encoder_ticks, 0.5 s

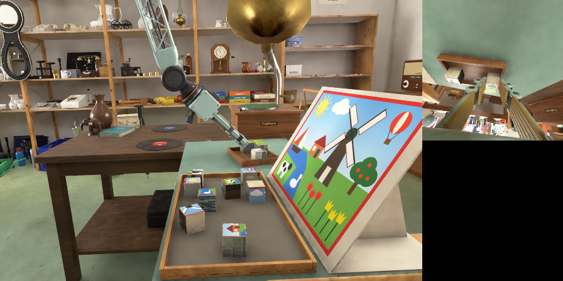R joints -29 53 111 -155 30 -10, 895 393 58, 69 14 -71, -19 98 0, 39. Torso joints 152. Camera 760 -625 307, 2 97 -24, 100 -3 -3
1721,2649,3309,289,2384,1940,39,152

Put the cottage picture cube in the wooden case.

1721,2638,3314,297,2382,1941,54,152
